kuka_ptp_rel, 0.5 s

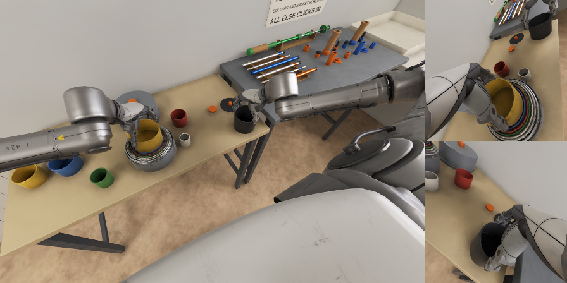R joints 22 89 -56 128 27 -39 67, 512 -399 76, 0 0 -100, 99 16 0, 91, tips 10 -5 133, 25 101 136, 7 105 135, -11 102 131. L joints 72 45 -83 122 44 -58 57, 565 -8 137, -1 3 -100, -69 72 3, 103, tips 9 9 133, 25 -109 135, 7 -111 135, -11 -109 131. Torso joints 737. Base. Camera 119 -36 625, 50 -27 -82, -47 -88 0

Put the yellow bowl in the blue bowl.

R: GRIP(76.4)
L: PTP_REL {A1 -4.72, A2 -0.86, A3 -0.81, A4 -1.41, A5 -6.51, A6 2.03, A7 0.45}
L: GRIP(87.8)
L: SET_ring({ring_x 0.9, ring_y 0.1, ring_z -0.1})
